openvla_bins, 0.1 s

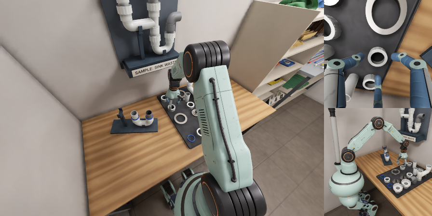R 75 -32 855, 0 64 77, -98 16 -14, 70, tips 0 -43 147, 37 21 147, -37 22 146. Base. Camera 708, 0 -63 -78

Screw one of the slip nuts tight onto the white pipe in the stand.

128 128 128 128 128 128 126 128 128 128 128 128 128 128 128 128 128 128 128
